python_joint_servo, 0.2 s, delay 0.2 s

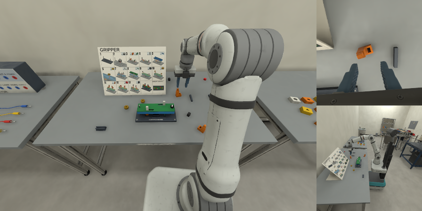R joints -6 20 92 0 68 0, 587 56 98, -1 0 -100, 10 -100 0, 42. Torso joints 328. Base. Camera 3 156 524, 68 6 -73, 8 -100 0
arm.servo_j([-0.104, 0.353, 1.602, 0.003, 1.192, 0.006])
arm.gripper.move(0.042)
torso.move(0.328)
base.move(0.000, 0.000, 0.000)

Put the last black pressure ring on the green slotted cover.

arm.servo_j([-0.039, 0.582, 1.287, 0.000, 1.273, -0.058])
